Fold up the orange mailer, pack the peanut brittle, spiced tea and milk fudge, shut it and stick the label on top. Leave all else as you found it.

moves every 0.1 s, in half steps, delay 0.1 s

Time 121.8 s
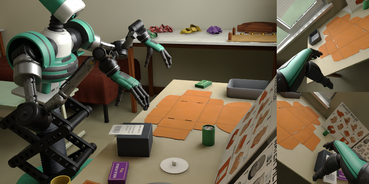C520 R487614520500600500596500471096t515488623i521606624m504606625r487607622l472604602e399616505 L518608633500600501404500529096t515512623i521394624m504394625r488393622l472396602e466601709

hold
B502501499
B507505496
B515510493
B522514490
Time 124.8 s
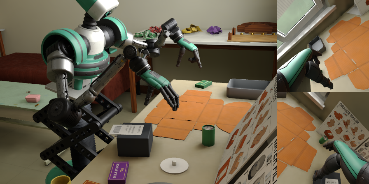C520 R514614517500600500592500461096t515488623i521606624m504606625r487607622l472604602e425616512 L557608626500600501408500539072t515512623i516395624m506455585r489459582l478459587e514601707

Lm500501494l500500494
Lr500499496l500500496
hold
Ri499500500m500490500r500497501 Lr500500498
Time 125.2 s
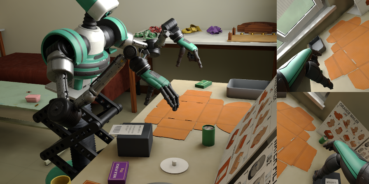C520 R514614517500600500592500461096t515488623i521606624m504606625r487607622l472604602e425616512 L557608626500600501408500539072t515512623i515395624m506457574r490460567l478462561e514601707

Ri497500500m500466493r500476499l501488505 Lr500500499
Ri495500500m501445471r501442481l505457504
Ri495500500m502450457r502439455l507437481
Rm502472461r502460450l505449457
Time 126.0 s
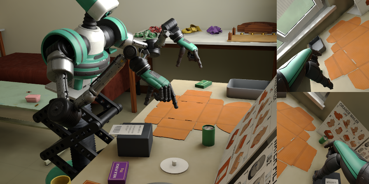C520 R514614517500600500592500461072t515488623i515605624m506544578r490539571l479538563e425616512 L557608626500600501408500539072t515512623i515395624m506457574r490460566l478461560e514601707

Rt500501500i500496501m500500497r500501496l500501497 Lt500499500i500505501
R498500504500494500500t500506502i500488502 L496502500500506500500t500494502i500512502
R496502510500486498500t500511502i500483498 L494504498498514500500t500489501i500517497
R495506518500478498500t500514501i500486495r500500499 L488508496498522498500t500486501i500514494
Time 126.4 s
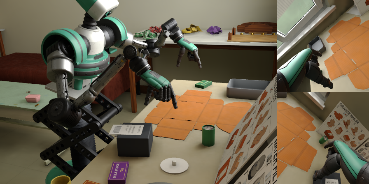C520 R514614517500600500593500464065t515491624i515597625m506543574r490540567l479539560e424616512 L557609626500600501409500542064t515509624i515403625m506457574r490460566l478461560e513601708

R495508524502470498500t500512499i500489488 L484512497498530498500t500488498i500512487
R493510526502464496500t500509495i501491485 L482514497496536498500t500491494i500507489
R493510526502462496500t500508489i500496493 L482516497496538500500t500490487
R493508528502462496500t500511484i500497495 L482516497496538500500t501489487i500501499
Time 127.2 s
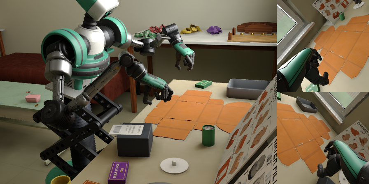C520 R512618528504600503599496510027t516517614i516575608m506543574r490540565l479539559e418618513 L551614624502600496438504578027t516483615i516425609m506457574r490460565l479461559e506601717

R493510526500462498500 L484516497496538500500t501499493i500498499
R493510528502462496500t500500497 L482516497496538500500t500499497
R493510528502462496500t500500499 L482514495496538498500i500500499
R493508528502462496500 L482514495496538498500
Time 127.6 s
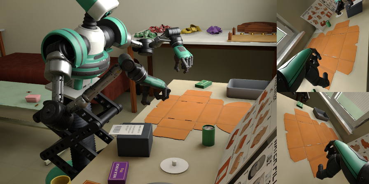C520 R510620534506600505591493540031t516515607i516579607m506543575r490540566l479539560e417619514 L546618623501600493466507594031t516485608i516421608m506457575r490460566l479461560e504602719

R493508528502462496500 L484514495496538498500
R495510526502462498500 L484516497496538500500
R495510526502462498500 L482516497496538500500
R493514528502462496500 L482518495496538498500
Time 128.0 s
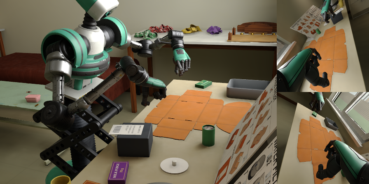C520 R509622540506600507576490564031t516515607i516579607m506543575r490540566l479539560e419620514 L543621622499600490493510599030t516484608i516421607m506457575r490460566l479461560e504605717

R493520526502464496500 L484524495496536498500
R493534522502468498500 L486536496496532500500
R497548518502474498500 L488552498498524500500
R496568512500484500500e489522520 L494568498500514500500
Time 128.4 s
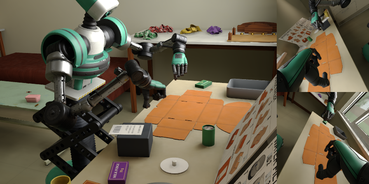C520 R508628545507599510558488580031t516515607i516579607m506543575r490540566l479539560e419622516 L540628621497599488518512598030t516484608i516421607m506457575r490460566l479461560e503608715

R498580504 L496580498500506500500
R500574502 L498574500
R500556500500500500500 L500556500
R498538500 L500540500
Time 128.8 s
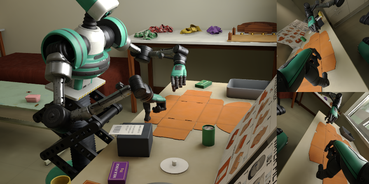C520 R507642547506599510554488583031t516515607i516579607m506543575r490540566l479539560e416625519 L539642621497599488522512597030t516484608i516421607m506457575r490460566l479461560e501612715

R498530500 L500530500
R500518500 L500518500
Lt500501500
hold
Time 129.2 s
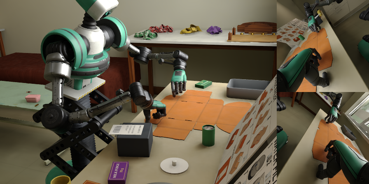C520 R507647547507599510554488583030t515516607i516579607m506543575r490540566l479539560e415626521 L539647621498599488522512597029t515483607i516421607m506457575r490460566l479461560e499613714

hold
R504508506t500499500 L500506492
R506504512 L500502486t501502501
R509504518t500499500 L497502484
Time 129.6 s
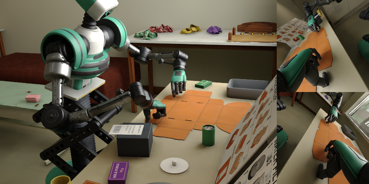C520 R507647547507599509554489583030t516516607i516579607m506543575r490540566l479539560e415626521 L539647620498599489522511597030t515484607i516421607m506457575r490460566l479461560e500613714

R507502516 L496502486498502500500
R504502514 L494502486
R504502514 L494502486t501500500
R504496510 L496494490
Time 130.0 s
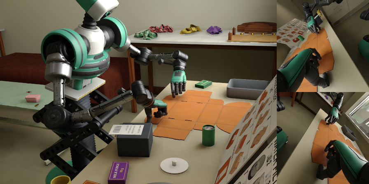C520 R509647550506599510554489583031t515515607i516579607m506543575r490540566l479539560e416627521 L538647617498599489523512597031t516485607i516421607m506457575r490460566l479461560e500614712

R504488508t501500500 L498488492
R504478510 L496478492t501498499
R504468512502500498500t501502499 L494468490
R505462518504500496500t501504499 L491462484496500502500t500496498
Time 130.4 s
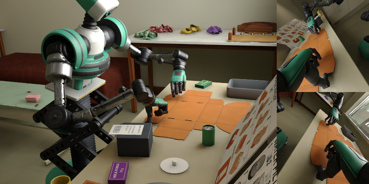C520 R509645551506599510554488583034t516512608i516579607m506543575r490540566l479539560e417627521 L538645616498599489523512597034t516488608i516421607m506457575r490460566l479461560e501614712

R509458526508502496500t501505498 L489458476490498502500t500495498
R513458532514506494500 L485458470484494505500
R517464537518512489500t502507497 L485464464482488507500t500494497
R521476541518518487500 L485474458480482505500t500494498
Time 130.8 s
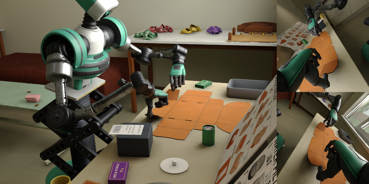C520 R511635554511598515556482581033t515513608i516579607m506543575r490540566l479539560e420627522 L536635612497598482520519596033t516487608i516421607m506457575r490460566l479461560e502614711

R523488541518522489500t502505498 L487484454480476505500
R523500539516524489500 L489496456480476505500t500498499
R523508535516526487500 L493506460480476503500t501501500
R523518533514526488500t501496501 L493518460480474501500t500503501
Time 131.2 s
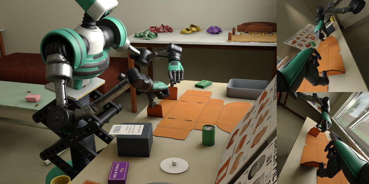C520 R515630562522595522565469569024t517522605i516579607m506543575r490540566l479539560e417631527 L534630604499595469504531595025t516479605i516421607m506457575r490460566l479461560e499617711

R523526535514528486500t500494502 L491524458480472501500t500505501
R519518535513530482500t499496501e462534561 L487516460478470499500t500503501
R515516536513530482500t499496501 L485514464478470497500t500503501
R515522532511530484500 L489520466480470497500
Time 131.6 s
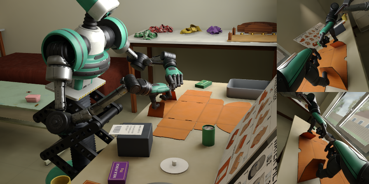C520 R520634569534591525573458554029t517517607i516579607m506543575r490540566l479539560e412636535 L532634596506591458488542590029t516483606i516421607m506457575r490460566l479461560e493622710

R515530528508530486500 L491528468484470497500t500502500
R511532520504526490500 L493530476490474496500t500501500
R508528514502518494500 L495528484496480498500
R504516508500510498500 L498518492
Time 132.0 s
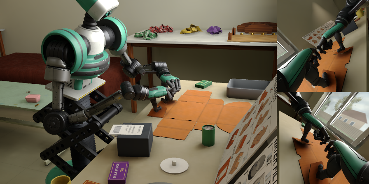C520 R524640574548585521578447534032t516514607i516579607m506543575r490540566l479539560e404642550 L531640589518585450471553580031t516485607i516421607m506457575r490460566l479461560e479633705

R502510504 L500508496500496500500
Rt501500500
Rt502500500
R502506500 L500502500
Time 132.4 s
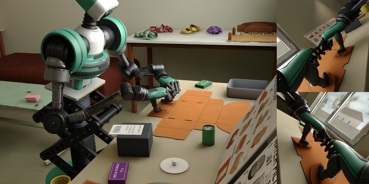C520 R524640575549585519579448532031t514515607i516579607m506543575r490540566l479539560e404642551 L531641589520585451469552579031t515485607i516421607m506457575r490460566l479461560e478634704

R498494496502492500500 L502490506498508500500t502500500
R494480490502484500500t503500500 L504478514500516500500
R491470480498476504500t502500500 L507470522506524502500
R487468474494472510500 L507470528514528504500
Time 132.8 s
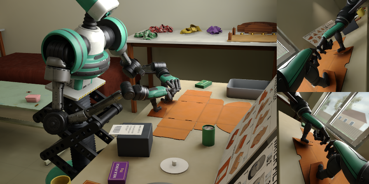C520 R523637573545586523576449540031t517515607i516579607m506543575r490540566l479539560e407640543 L531637591514586451476551583031t517485607i516421607m506457575r490460566l479461560e485628709

R483476469491470516500 L509476534518530503500
R481484467489468518500t499500500 L511484538520532503500t499499500
R479492465487468516500 L511494540522532503500
R479498465487470516500e529474459 L511500540522532501500
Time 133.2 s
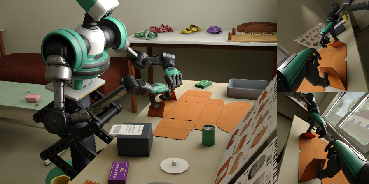C520 R519634567531592525571460558031t517515607i516579607m506543575r490540566l479539560e412635533 L533634598504592460492540591031t516485607i516421607m506457575r490460566l479461560e494620712

R481496469488474514500 L509498536518526501500
R485488472490480510500 L509488530514522500500
R489468474492482508500 L509468526512518500500
R493452474492484508500 L513452522512516500500
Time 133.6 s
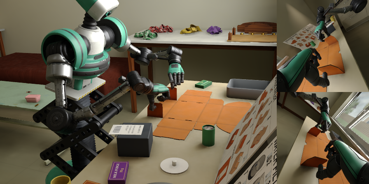C520 R514631560518596521562472574031t516515607i516579607m506543575r490540566l479539560e419629524 L535631606497596472511528595030t516484607i516421607m506457575r490460566l479461560e502613712

R509452470492488508500 L531454515510512500500
R529468461492490506500 L550466506510510498500
R556484450494494504500 L576484494508508498500
R576494439494496504500 L596496485508504500500
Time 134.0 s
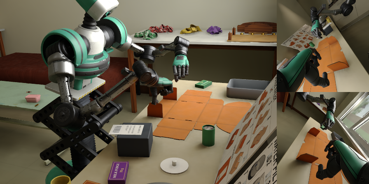C520 R520624552512598517557479580031t516515607i516579607m506543575r490540566l479539560e430622519 L545624608496598479518521596030t516484607i516421607m506457575r490460566l479461560e510610705

R586500435494496504500 L605502481508502500500
R588502433494496504500 L609500480508504498500
R588506435494498502500 L609504480506504496500
R586512437492498502500 L605510481506502496500
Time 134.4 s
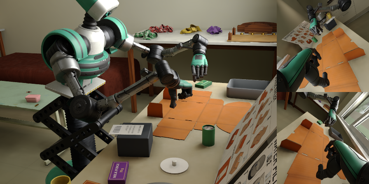C520 R536624539508599514555483582031t516515607i516579607m506543575r490540566l479539560e444616519 L564624605495599484521517596030t516484607i516421607m506457575r490460566l479461560e518608693

R572526448 L588526485506500496500
R553542460494500500500 L566542488506500496500
R529564477496500500500 L540564493
R514576490 L518576497
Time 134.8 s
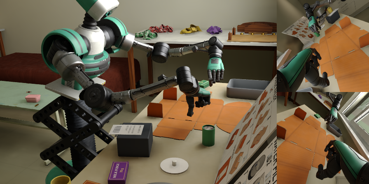C520 R550633529506599511554487583031t516515607i516579607m506543575r490540566l479539560e458606522 L581633602496599488523512597030t516484607i516421607m506457575r490460566l479461560e524602676

R504574498 L506574500
R502560498 L502560500
R500544500 L500542500
R498530500 L500530500
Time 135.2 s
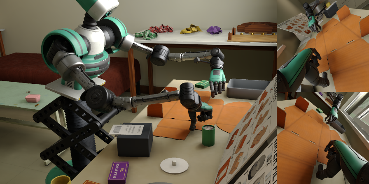C520 R550646528506599511554488583031t516515607i516579607m506543575r490540566l479539560e458609524 L582646602497599488522512597030t516484607i516421607m506457575r490460566l479461560e523606674

R498514500 L500514500
R500506500 L500504500
hold
Lt500501500
Rt499500500 L500502500
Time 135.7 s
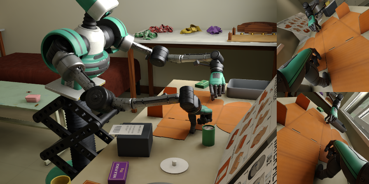C520 R550647528507599510554488583031t516515607i516579607m506543575r490540566l479539560e458610525 L582648602497599488522512597030t516484607i516421607m506457575r490460566l479461560e522606674

L500506500
L500510500
hold
Lt501501500
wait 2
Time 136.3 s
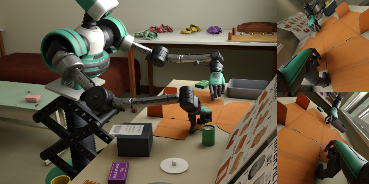C520 R550647528507599510554488583030t516516607i516579607m506543575r490540566l479539560e458610525 L582648602498599489522511597030t515484607i516421607m506457575r490460566l479461560e522606674

R504504508 L500506496
R508504514 L498502490
R511504516 L496502486
R506504514 L494502486t501501500
R504504512 L494502486
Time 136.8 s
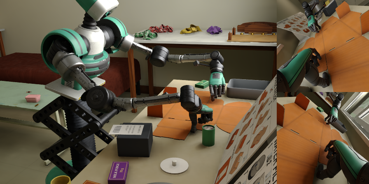C520 R552647531507599510554488583031t515516607i516579607m506543575r490540566l479539560e459610526 L582648600498599489522511597031t516485607i516421607m506457575r490460566l479461560e522606673

R504502512 L494500486
R504496510 L496494490
R502488510t501500500 L496486492e504492504
R502478510t501501500 L496476490t500498500
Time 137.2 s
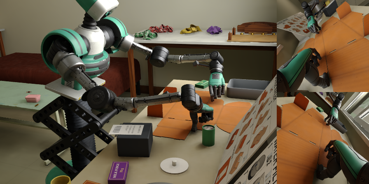C520 R552647532507599510555488583032t515514608i516579607m506543575r490540566l479539560e459610526 L581647599497599489522511597033t516487608i516421607m506457575r490460566l479461560e523606673

R504468512 L494468488
R507462518504498498500t501503499 L491462482494500502500t500496499
R511458526508500496500 L489458476490500502500
R513458532512506492500t502505498 L487458468486494502500t500495497
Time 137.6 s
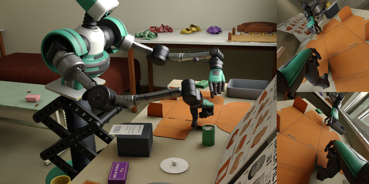C520 R553640534507599511554487583034t515512609i516579607m506543575r490540566l479539560e460608526 L580640597497599487522513597034t516488609i516421607m506457575r490460566l479461560e523604673

R517464537516512489500 L485464462482488505500t500494497
R521476541518518489500t501506498 L485476456480482505500
R523486541518522489500 L487486454480478505500t500496498
R523498539516524489500t501502499 L489498458480476505500t500499499
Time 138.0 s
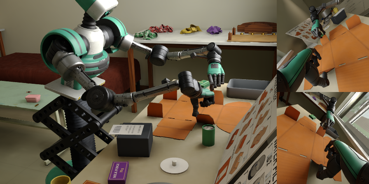C520 R556631539515597518559476577030t516516607i516579607m506543575r490540566l479539560e459610526 L578632591498597477514523596029t516483606i516421607m506457575r490460566l479461560e522606675

R523508535516524487500t501500500 L493506460480476503500t500501500
R523520535514526486500t501498500 L491518460480474503500t500503501
R523530535514528486500t500496501 L491528458480472501500t500504501
R521526535513530484500t500496501 L491526458478470499500t500504501
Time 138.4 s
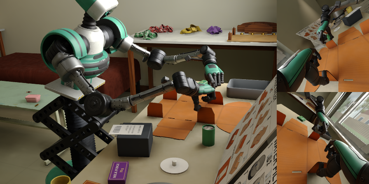C520 R560631547527593524569464563026t517520606i516579607m506543575r490540566l479539560e454618530 L576631583502593464497536593026t516481606i516421607m506457575r490460566l479461560e518612677

R517516533513530482500t499497501 L487514462478470497500t500503501
R513520532511530484500t499497501 L487520468480470497500
R515528528508528486500 L489528470484470497500t500502500
R513534522504524490500 L493534476490476498500t500501500
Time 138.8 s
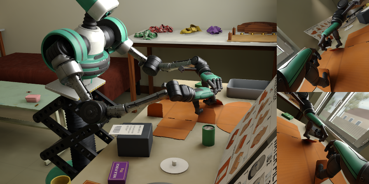C520 R565635554542587525575451544031t516515607i516579607m506543575r490540566l479539560e448628536 L574636574512587453479549585031t516485607i516421607m506457575r490460566l479461560e511621679

R509530516502518496500 L495530482494482498500
R502518508500512498500 L498518492498490498500
R500508502
R500508502500500500500
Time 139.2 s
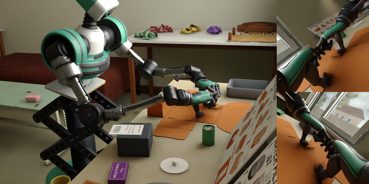C520 R567640557550585519578447532031t514515607i516579607m506543575r490540566l479539560e444632541 L574641571520585451469553579031t515485607i516421607m506457575r490460566l479461560e506626678

R502508502t502500500 Lt501500500
hold
R500506500502498500500t503501500 L500502500
R498494496502492500500 L502490506500508500500
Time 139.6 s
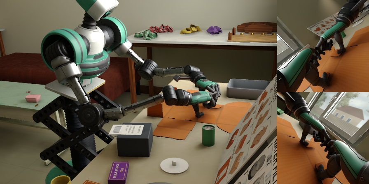C520 R567640557549585519579447532031t514515607i516579607m506543575r490540566l479539560e444632541 L574641571520585451469553579031t515485607i516421607m506457575r490460566l479461560e506626678

R494480488500484502500 L504476514502516502500
R489468480496476506500 L509468522508524502500t501500500
R485466474494472512500 L507468528514528504500
R483474471491470516500 L509476534518530503500
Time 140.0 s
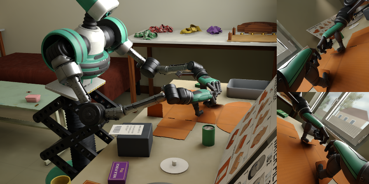C520 R566637555545586523576449541031t517516607i516579607m506543575r490540566l479539560e446629537 L574637573514586451476551583031t516485607i516421607m506457575r490460566l479461560e510622679

R481484467489468516500t499500500 L511484538520532503500t500499500
R479494463487468516500 L513494540522532503500
R479498463487470516500 L511498540520530501500t499500500
R481496469488474514500 L509496536518526499500
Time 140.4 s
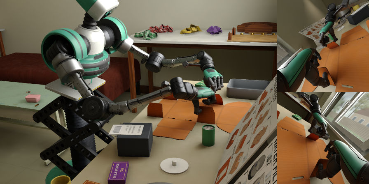C520 R561634547527593524568464563030t516516607i516579607m506543575r490540566l479539560e454618529 L576634582501593464497536593030t516484607i516421607m506457575r490460566l479461560e518612677

R483488475490478510500 L507488530516522499500
R483466475490482508500 L507466530514518500500
R479448471490484508500 L505450534512516500500
R467452461492486508500 L506452552510516498500
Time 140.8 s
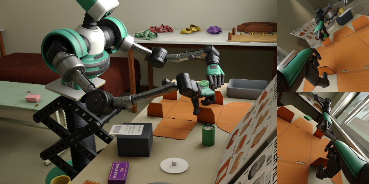C520 R557631542518596521561472574030t516516607i516579607m506543575r490540566l479539560e457612526 L578631588497596473511527596031t516485607i516421607m506457575r490460566l479461560e522607675

R452468450492486506500 L504470570510514498500e511472532
R438486436492488506500 L503488590510512498500
R428496428492488506500 L501496602510512500500
R422506425492488506500 L502506608510512500500
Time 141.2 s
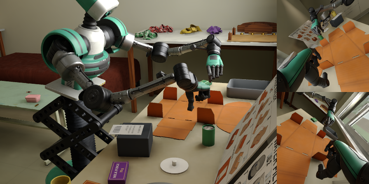C520 R546624529511598516554481582030t516516607i516579607m506543575r490540566l479539560e453607519 L578624605497598481522519596031t516485607i516421607m506457575r490460566l479461560e523602685

R426512426492488506500 L501512606510512498500
R438528438494490504500 L501528590508510500500
R452544454496492504500 L500544568506506500500
R471564471 L501566540504504500500
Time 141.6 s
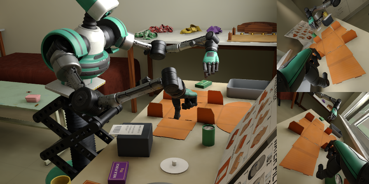C520 R533626516507599512548486587030t516516607i516579607m506543575r490540566l479539560e447607514 L579627624497599486529514595031t516485607i516421607m506457575r490460566l479461560e521601692

R486576486498498502500 L501574518
R496574496 L500572504
R500560500 L500560500
R500542500 L500544500
